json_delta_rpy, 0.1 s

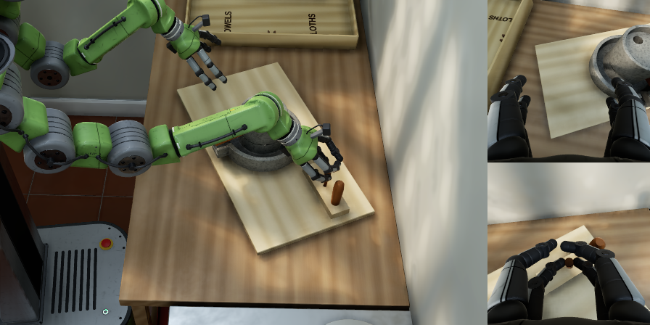R 785 -154 107, 69 -16 -71, -22 -97 0, 5, tips 18 -25 147, 18 -4 137, -18 14 149, -18 -13 149. L 532 198 147, 65 -1 -76, 0 -100 1, 126, tips 18 74 147, 18 -74 147, -18 -73 147, -18 73 147. Base. Camera 420 -1074 1333, 10 61 -78, 99 -12 3

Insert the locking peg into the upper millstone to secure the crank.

{"right": {"position": {"x": -4.1, "y": 4.4, "z": 18.9}, "rotation": {"roll": 0.0, "pitch": 0.0, "yaw": 1.3}}}
